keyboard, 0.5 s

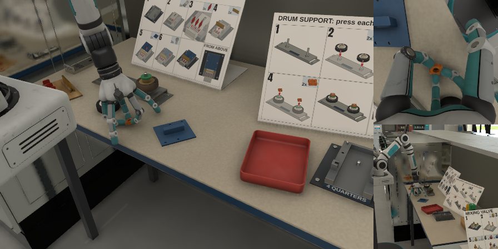R -195 533 774, 22 96 -16, -78 28 56, 22, tips 0 -18 132, 89 -29 145, 11 15 132, -12 16 132, -89 -29 145. Camera 1402, -3 58 82, 100 6 0

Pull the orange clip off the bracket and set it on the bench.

> f3 x15 thumb 0 -13 10 middle 7 10 8 ring -7 12 10
